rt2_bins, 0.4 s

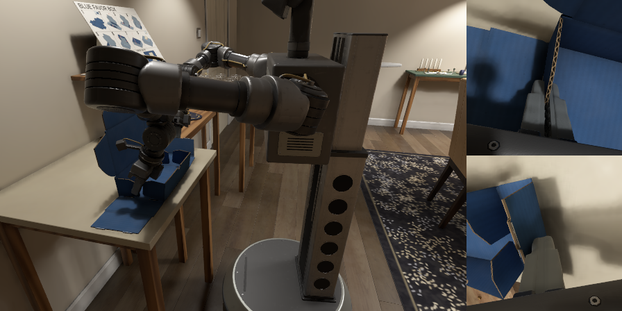R 479 -127 819, 6 49 -87, -10 -86 -49, 0. L 519 189 793, 46 -4 -89, -9 -100 -1, 3. Base. Camera 173 867 1242, 7 -90 -43, -100 -8 1

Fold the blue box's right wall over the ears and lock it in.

0 128 128 109 102 132 128 255 128 129 128 128 128 128 253 128 128 128
